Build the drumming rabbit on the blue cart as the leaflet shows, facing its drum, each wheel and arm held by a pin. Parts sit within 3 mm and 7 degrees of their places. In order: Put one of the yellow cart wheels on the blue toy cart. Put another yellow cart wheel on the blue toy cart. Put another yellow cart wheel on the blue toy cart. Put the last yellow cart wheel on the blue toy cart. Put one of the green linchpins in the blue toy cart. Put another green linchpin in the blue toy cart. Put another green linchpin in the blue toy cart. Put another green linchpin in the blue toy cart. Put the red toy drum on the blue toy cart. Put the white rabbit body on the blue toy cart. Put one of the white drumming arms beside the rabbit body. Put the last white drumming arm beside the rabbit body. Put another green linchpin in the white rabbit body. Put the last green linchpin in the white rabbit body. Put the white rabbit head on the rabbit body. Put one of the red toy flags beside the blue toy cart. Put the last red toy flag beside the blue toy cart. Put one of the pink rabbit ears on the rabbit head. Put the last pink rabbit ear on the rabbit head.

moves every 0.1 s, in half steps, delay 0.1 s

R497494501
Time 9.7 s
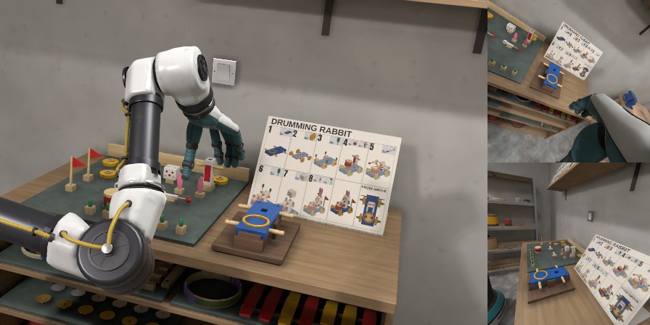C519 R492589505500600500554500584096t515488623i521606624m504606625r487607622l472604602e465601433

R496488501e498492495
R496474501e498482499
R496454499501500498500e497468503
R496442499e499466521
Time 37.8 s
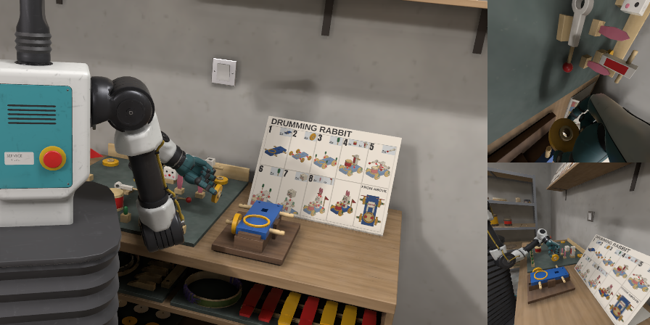C519 R499654627586534462522541588033t515514624i515578625m507545562r490542556l478542551e469649553

R558518468498504482500
R533506484
hold
hold
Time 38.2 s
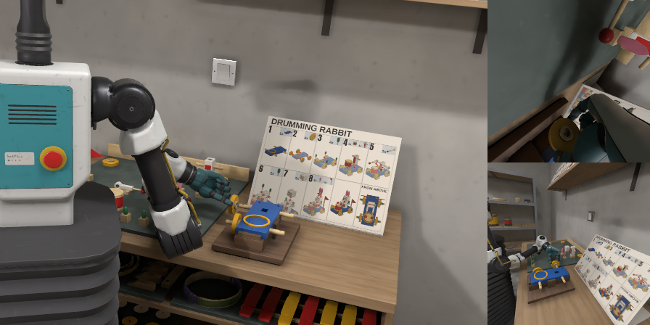C519 R508657623588527461527540587033t515514624i515578625m507545562r490542556l478542551e477647548

R498498499
R498498499
R503498499499498497500
R506496496499496496500
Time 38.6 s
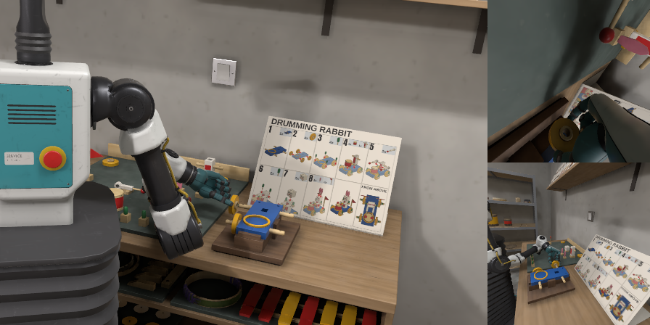C519 R508657623588526461527540587033t515514624i515578625m507545562r490542556l478542551e477647547

R513496494498496493500
R515496493
R524498492499498496500
R534498489
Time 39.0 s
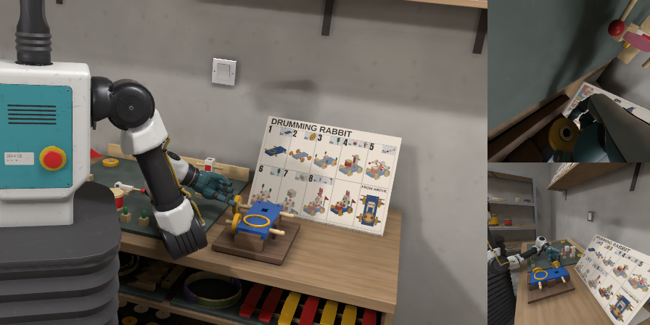C519 R511657622590523462526540588033t515514624i515578625m507545562r490542556l478542551e481646545

R538496488
R536496487
R524496492
R510496495
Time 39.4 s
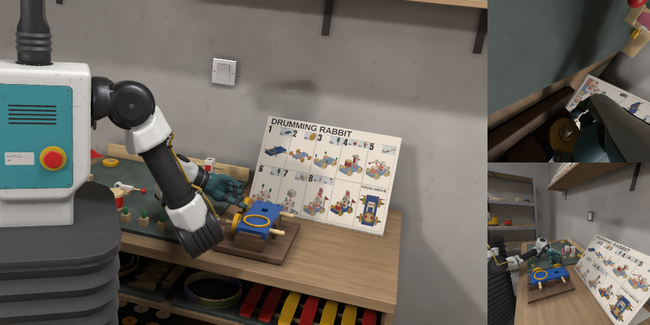C519 R519657620590523463526540588033t515514624i515578625m507545562r490542556l478542551e490641543

hold
hold
R500498500t501514498i501486498r500501500
Rt500505500i500495500
Rt500499500i500501500r500499500
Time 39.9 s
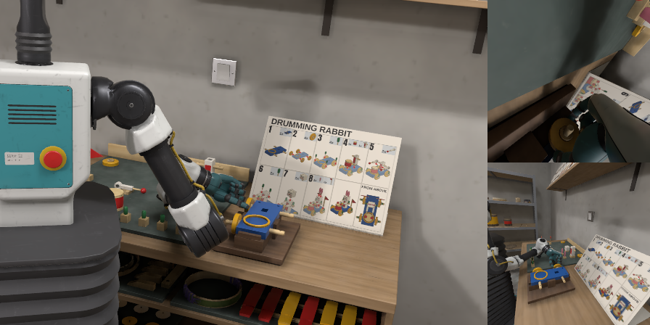C519 R519657620590523463526540588034t515513624i515579626m507545562r490542556l478542551e491641543

Rt500497500i500503500r500499500
Rt500495500i500505500
Ri500505500m500499505r500500503l501498502
Rt500498500m500498507r500499503l500499503
Ri500501500m500499508r500499507l501498505
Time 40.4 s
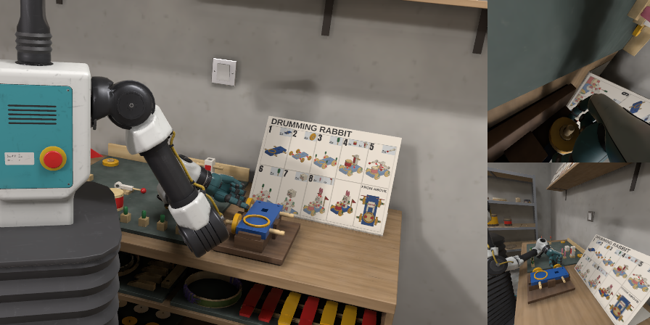C519 R519657619590523463526540588041t515508624i515584626m507544565r490541558l478541552e491641543

Rm500500506l500499503
Rm500500505l501498503
Rr500500502l501499503
Rr500500502
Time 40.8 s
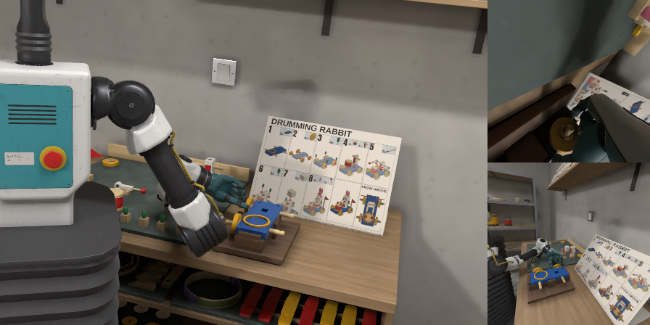C519 R519657620590523463526540588041t515508624i515585626m507544573r490540564l479539557e491641543

Rt500501500r500500502l500500502
hold
hold
hold
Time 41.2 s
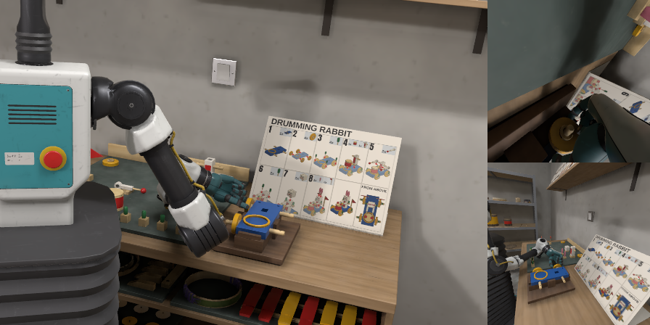C519 R519657620590523463526540588040t515509624i515585626m507543574r490540566l479539559e491641543

hold
R496496501
hold
hold
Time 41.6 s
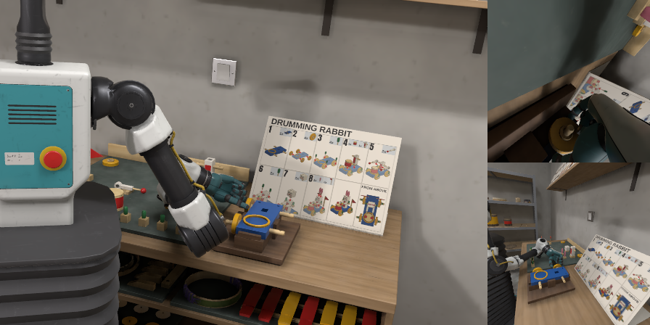C519 R519657620590523463526540588040t515509624i515585626m507543574r490540566l479539559e490641543

hold
R476498506t500497500i500502500
R454496515499498502500
R449480535500492511500t500498500i500502500
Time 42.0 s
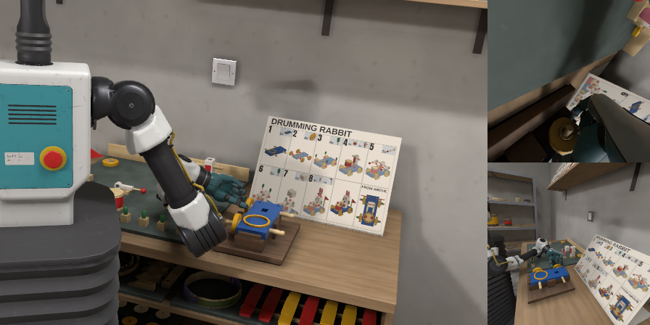C519 R516657620590523463526540588041t515508624i515585626m507543574r490540566l479539559e485644544

R460460554501484520500
R474446567501478528500
R483442572501476532500
R486440574501476534500
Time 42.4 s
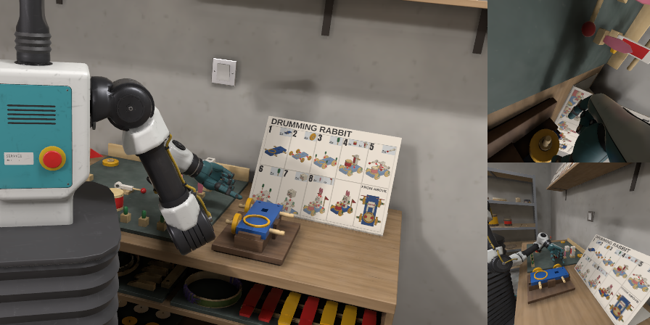C519 R509650632589536473510542590043t515507624i515587626m507543574r490540566l479539559e486642554

R485440573502474535500
R483440572502474535500
R483440571502474535500
R485438573501474534500
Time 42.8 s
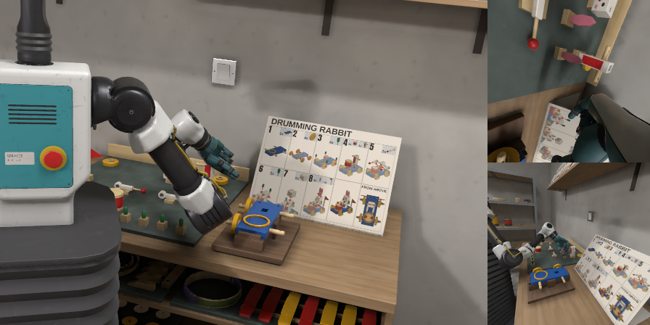C519 R506640647582556488485541590043t515507624i515587626m507543574r490540566l479539559e496631566

R485440573501474534500
R485444573502476535500
R486452574502476535500
R486470574502474535500
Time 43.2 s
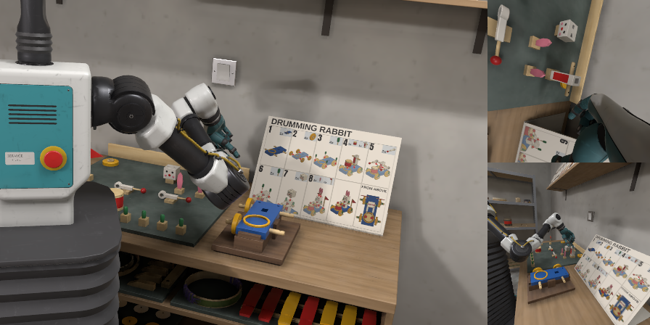C519 R503630662568573501462535586043t515507624i515587626m507543574r490540566l479539559e502619576

R488492576502474535500
R488522574502474535500
R486548574502474535500
R488574570503476533500
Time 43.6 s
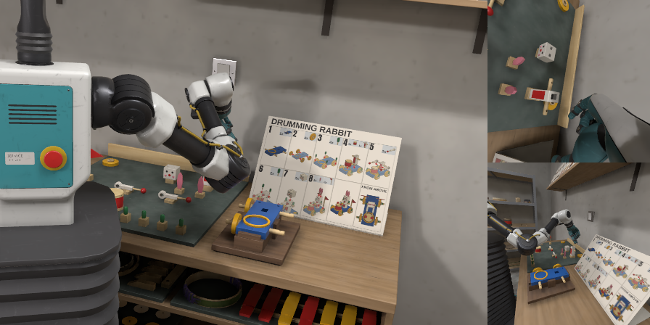C519 R500631677548587512440523577043t515507624i515587626m507543574r490540566l479539559e499616584

R490590564504478531500
R492600559503480527500
R491600554502482524500
R492588546503484520500
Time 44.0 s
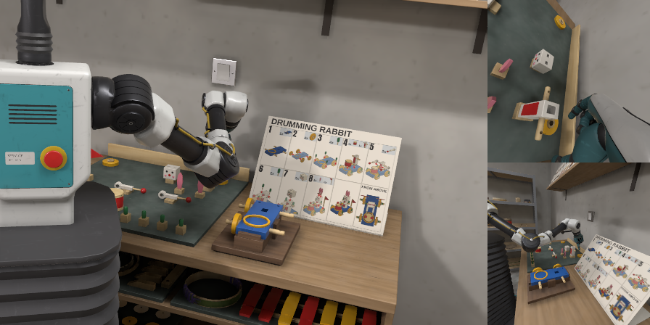C519 R498648690527594518427508567043t515507624i515587626m507543574r490540566l479539559e490616592

R492570535503486516500
R494542517503492510500
R495516502
R498502495500500500500
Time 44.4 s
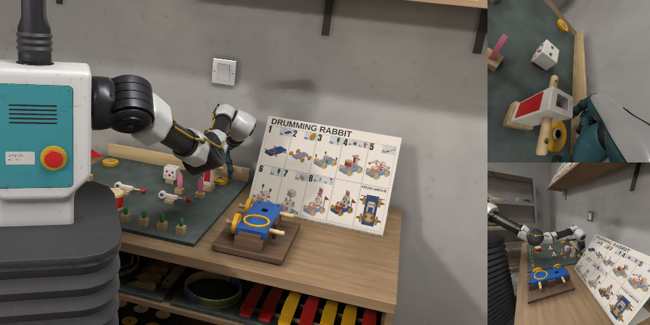C519 R496660697516596521421500562043t515507624i515587626m507543574r490540566l479539559e484613598

hold
hold
hold
hold
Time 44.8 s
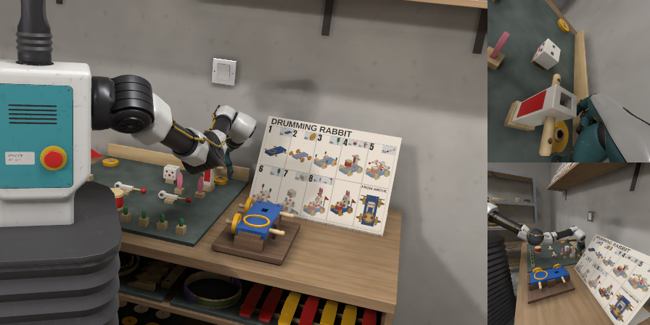C519 R496661697516596521421500562043t515507624i515587626m507543574r490540566l479539559e484613599

hold
R498494495
R498494493
hold
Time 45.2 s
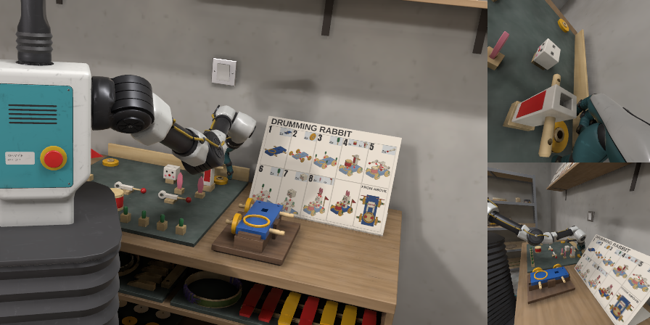C519 R496661697516596521421500562043t515507624i515587626m507543574r490540566l479539559e484613598

R499496496
hold
hold
hold
